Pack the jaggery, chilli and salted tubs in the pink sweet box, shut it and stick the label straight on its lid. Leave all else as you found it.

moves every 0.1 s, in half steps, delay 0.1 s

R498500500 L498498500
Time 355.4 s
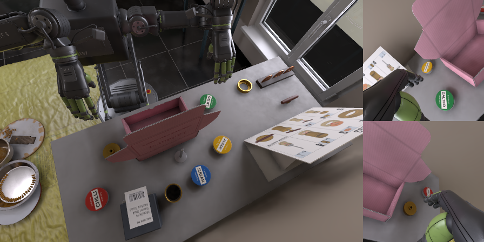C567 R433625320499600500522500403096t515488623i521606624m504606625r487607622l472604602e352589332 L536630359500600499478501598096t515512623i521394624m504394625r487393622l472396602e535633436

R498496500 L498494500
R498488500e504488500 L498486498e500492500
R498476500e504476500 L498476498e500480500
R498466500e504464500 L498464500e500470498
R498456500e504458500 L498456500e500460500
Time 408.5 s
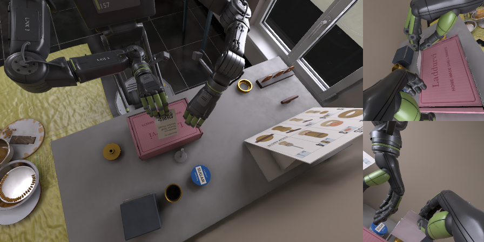C567 R491629313534564431528424442000t515544623i520555625m504554624r487550620l472552609e400600327 L516642317503600504569495572050t515486625i521421626m504420625r488420622l472419610e554605403

hold
hold
hold
hold
R496498500
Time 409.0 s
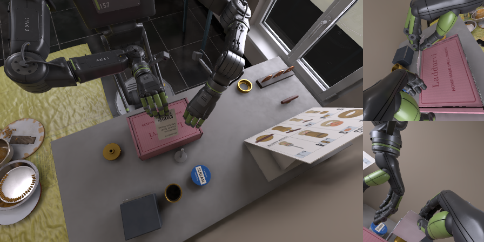C567 R491629313534565431528424442000t515544623i520555625m504554624r487550620l472552609e400600327 L516642317503600504569495572050t515486625i521421626m504420625r488420622l472419610e554605403

hold
hold
hold
R498518500
R498538500
R496546506498498500500
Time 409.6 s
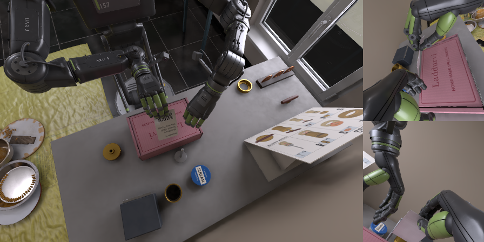C567 R491632312533565431528424442000t515544623i520555625m504554624r487550620l472552609e400602327 L516642317503600504569495572050t515486625i521421626m504420625r488420622l472419610e554605403

R493542512 L494498500
R491536519e504520506 L475502490
R488532525e506518506 L451508481
R486530527e504520506 L437510474500498500500
R486532527e503522508 L432512470
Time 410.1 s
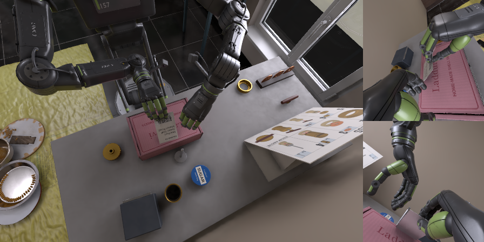C567 R489642316534564431529423443000t515544623i520555625m504554624r487550620l472552609e400609329 L509644314503600504569495572050t515486625i521421626m504420625r488420622l472419610e550607398

R488530525 L438518472500498498500
R491532521t501509497i500491497 L451522479
R493530518 L473532490
R493526516 L490534497
R495516512 L498522502
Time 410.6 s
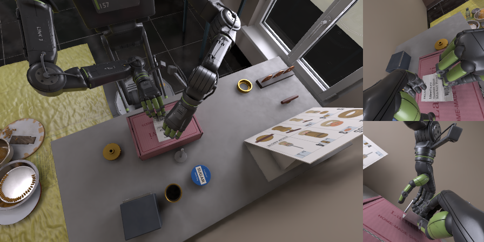C567 R487651322534564431528423443000t515543623i521554625m504554624r487550620l472552609e401615332 L497650309504600504568494573050t515486625i521421626m504420625r488420622l472419610e543610392

L500506504
hold
L498498502
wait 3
L498496500
hold
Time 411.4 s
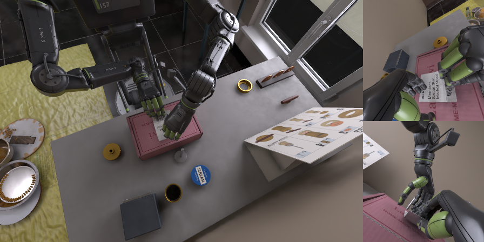C567 R487653323534564431529423443000t515543623i521554625m504554624r487550620l472552609e401615332 L497652309504600504568495573050t515486625i521421626m504420625r488420622l472419610e543610392

hold
hold
L500504498
L505514488
L505520486
L500520494
